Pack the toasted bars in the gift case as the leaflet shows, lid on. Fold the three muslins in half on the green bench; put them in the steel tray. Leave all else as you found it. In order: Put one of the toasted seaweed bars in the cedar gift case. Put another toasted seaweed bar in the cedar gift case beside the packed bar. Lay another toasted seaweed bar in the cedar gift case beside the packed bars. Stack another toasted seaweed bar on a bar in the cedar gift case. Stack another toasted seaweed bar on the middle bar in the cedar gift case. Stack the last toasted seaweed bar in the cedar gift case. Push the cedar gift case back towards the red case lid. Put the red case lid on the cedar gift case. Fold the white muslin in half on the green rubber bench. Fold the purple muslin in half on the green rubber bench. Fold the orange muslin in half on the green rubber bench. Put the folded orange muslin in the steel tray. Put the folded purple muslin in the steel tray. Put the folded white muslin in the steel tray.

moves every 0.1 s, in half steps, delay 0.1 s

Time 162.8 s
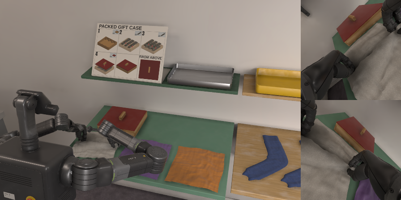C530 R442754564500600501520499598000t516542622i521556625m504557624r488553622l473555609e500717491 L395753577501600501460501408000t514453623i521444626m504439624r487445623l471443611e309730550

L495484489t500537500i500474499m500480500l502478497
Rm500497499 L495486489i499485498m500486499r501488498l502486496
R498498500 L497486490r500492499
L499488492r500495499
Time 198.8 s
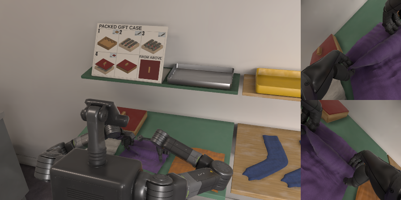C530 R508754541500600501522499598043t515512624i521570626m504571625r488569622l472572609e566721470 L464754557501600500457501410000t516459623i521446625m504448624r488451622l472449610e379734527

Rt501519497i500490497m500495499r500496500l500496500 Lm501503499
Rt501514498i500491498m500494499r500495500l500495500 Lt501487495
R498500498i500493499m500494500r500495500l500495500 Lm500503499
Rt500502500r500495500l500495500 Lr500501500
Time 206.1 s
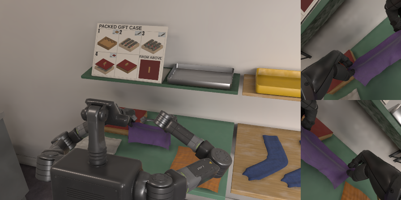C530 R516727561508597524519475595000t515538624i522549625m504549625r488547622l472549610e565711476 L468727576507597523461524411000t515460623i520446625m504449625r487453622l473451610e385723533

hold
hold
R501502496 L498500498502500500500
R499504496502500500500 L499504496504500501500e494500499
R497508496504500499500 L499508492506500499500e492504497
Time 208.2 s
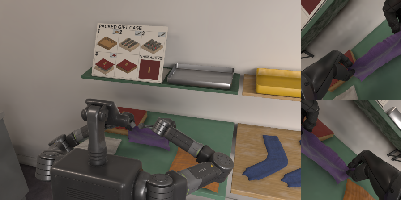C530 R513730555509595529518469593000t515538624i522549625m504549625r488547622l472549610e567714473 L467730570509595530462531413000t515460623i520446625m504449625r487453622l473451610e382726531

R489506472502500500500e505502491 L492506471502500498500
R491508473502500498500 L491508473
R491510473 L491510475502500500500
R491514473502500498500 L491514475502500500500
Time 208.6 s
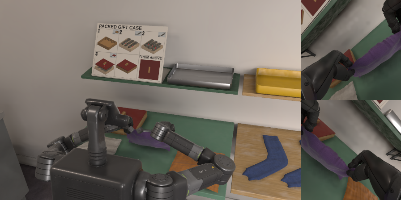C530 R512731550509594532517467593000t515538624i522549625m504549625r488547622l472549610e568715471 L465731564510594532462533414000t515460623i520446625m504449625r487453622l473451610e380728530

R491514475 L493514475504500499500
R493516477504500501500 L493516475
R493516477 L493516477502500498500
R493518477504500499500 L493518477502500500500
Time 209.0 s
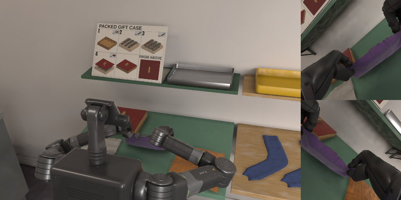C530 R510734545510594533517466592000t515538624i522549625m504549625r488547622l472549610e569717469 L464734559511594534462535414000t515460623i520446625m504449625r487453622l473451610e378731528

R493518477 L493518477504500501500
R493520477502500498500 L493518477
R493518479504500499500 L493520477502500498500
R493520479 L493520479502500498500e485510490
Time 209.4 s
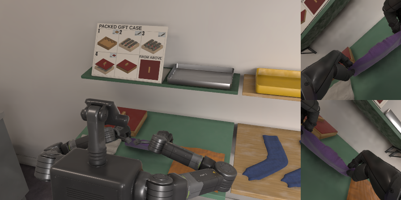C530 R509738541510593535517463592000t515538624i522549625m504549625r488547622l472549610e569720466 L463738555511593535463537415000t515460623i520446625m504449625r487453622l473451610e376734526

R493520479 L495522479504500499500e485508490
R495520479502500500500 L495520479e487510490
R495520479504500499500 L495520479504500499500
R495522477504500499500e501510490 L493520479
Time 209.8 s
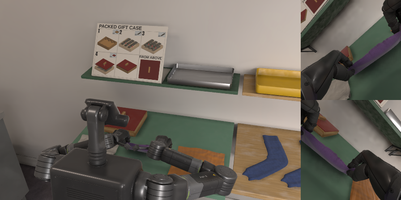C530 R508742537511592537517462591000t515538624i522549625m504549625r488547622l472549610e569723464 L462743551512592537463539416000t515460623i520446625m504449625r487453622l473451610e373736523

R493520479 L493520479
R492518481 L493520479502500500500
R493520479502500500500 L495520479
R495522479 L495520479502500500500
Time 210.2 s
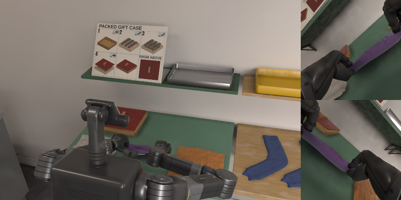C530 R506747533511591539517460590000t515538624i522549625m504549625r488547622l472549610e569726462 L460747547512591539463541416000t515460623i520446625m504449625r487453622l473451610e371739521

R494520481502500498500 L494518481
R494514483 L494516483502500500500
R496512487 L496512487
R499508492 L497508492
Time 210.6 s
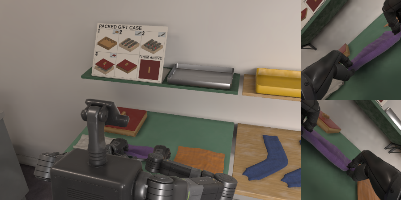C530 R505751529512591540516458589000t515538624i522549625m504549625r488547622l472549610e569729460 L459751544512591540463541417000t515460623i520446625m504449625r487453622l473451610e370741518

hold
hold
R498498498
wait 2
Rt502513495i498493497m500498499r500502500l499502500 Lt501490496i500507497m500501499r500497500l499497500
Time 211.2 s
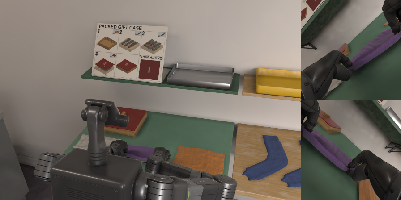C530 R505752529512591540516458589000t515538624i522549625m504549625r488547622l472549610e569730459 L459752543512591540463542417000t515460623i520446625m504449625r487453622l473451610e369742517

R498496498t501500499i499506501m499510501r499508500l498512501 L498496498t501503500i501496500m499491501r500491500l498492501
R499494496t500486501i500521501m500517501r499527502l500520501 L499494496500500498500t500517501i501483500m500482500r498473502l498478501
R499492496502502500500t501481501i500526501m500522501r499529501l500523500 L497492496t500522501i500480500m500478500r499471501l500477500
R499492496t500481501i499523499m500516500r501520499 L499494496t499520501i500482500m500483500r500481499
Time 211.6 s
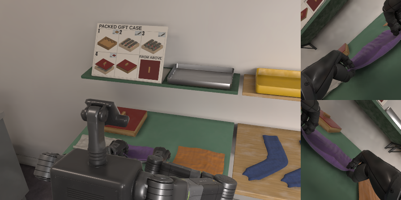C530 R505752528512591540516458589013t515532624i522559627m504561625r486563624l471564611e569730459 L459752543513591540463542417015t515468624i521438625m504437625r486436623l470437611e369742517

R497494496t500489500i499512498m500512500l501508499 L499494496t500510500l501492499
R497494494t500492500l501506499 L499494494t500506500l501494499
Rt500493500i500501500m500503500 Lt500505501
R499494496 L499494496
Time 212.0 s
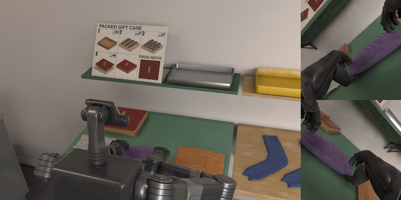C530 R505751528512591541517458589042t515519624i521576625m504576626r488576622l472577610e569730460 L458751542513591540463542417042t515481624i521424625m504424625r487424622l472423609e369742517

R499496496 L499494496
hold
Rt500501500 Lt500499500
hold
Rt501502501
Lt500499500
R499494496498500500500t500495500i500506500m500506500r500506500l500505500 L498496498t500505500i500494500m500494500r500494500l500495500
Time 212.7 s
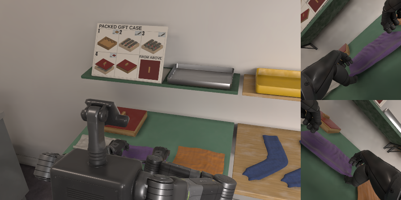C530 R505751527512591541517458589044t515517624i521576626m504576625r488576622l472579609e569730460 L458750542513591540463542417044t515483625i521424625m504424625r487424622l472422609e369742517

R499490494496500499500t500488500i500511500m500512500r500512500l500511500 L497490494498500502500t500511500i500489500m500489500r500488500l500489500
R497484490494500501500t500484500i500515500m500515500r500515500l501512499 L495484489494500503500t500515500i500485500m500485500r500484500l500486498
R498480486490500503500t500489500m500511500 L496478485490500503500l500490498
R498474488488500502500l500504498e502478514 L496476487487500504500e514484516
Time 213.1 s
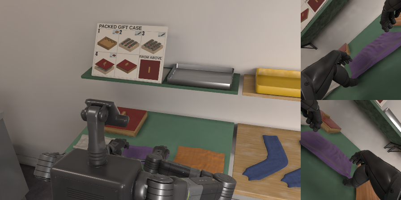C530 R504749526512592537517461590069t515504625i521589626m504588626r488589622l472591609e568729461 L458749540512592538463539416068t515494625i521412625m504412625r487411622l472409608e370741518

R501472494488500502500e502474516 L497472494487500504500l500499500e516482520
R502472500487500504500 L498472500489500505500l501500500e516482520
R504472502487500504500 L499472504490500503500
R502470502490500503500 L499472504490500503500
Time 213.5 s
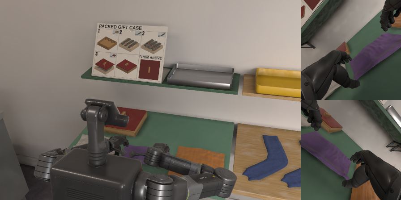C530 R504744525509595529518470594075t515502625i521592626m504592626r488592622l473590609e569725464 L457744539509595530462531413075t515498625i521409625m504408625r487407622l473406608e373738522

R502474502490500503500 L500474502490500503500
R500478502492500503500 L500478502492500503500l499500500
R500484500494500503500 L500484502494500503500
R500490500 L498490500496500501500
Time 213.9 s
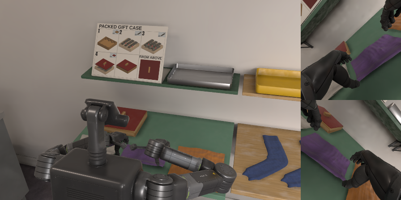C530 R505739525507597523519476595075t515501625i521592626m504592626r488592622l473590609e569721466 L457739540507597523461524411075t515498625i521408625m504408625r487407622l473407608e376736525

hold
hold
hold
B500497500
B500489500
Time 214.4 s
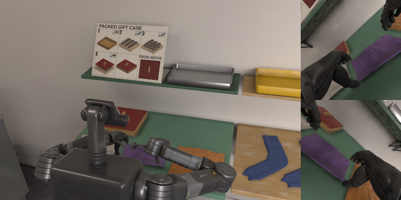C530 R505739525507597522519477596075t515501625i521592626m504592626r488592622l473590609e569721467 L457739540507597522461523411075t515498625i521408625m504408625r487407622l472408608e377735525

B500476501
R504498497500500500500 L506498497 B500464501
R509498495 B501452501
B501443501
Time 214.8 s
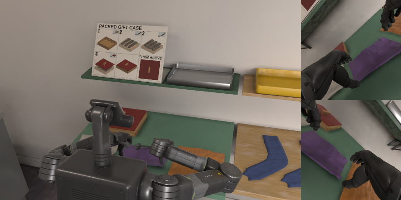C530 R512739523507597522519477596075t515501625i521592626m504592626r488592622l473590609e577721464 L464739538507597522461523411075t515498625i521408625m504408625r487407622l472408608e385735523

B501437502
B501434502
B501433502
B501434502
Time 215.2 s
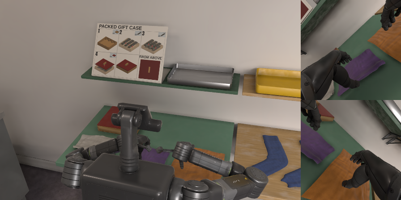C530 R537739516507597522518477596075t515501625i521592626m504592626r488592622l473590609e601721458 L489739530507597522462523411075t515498625i521408625m504408625r487407622l472408608e409735515

B501437502
B501444501
R496498499 B500453501
B500464501
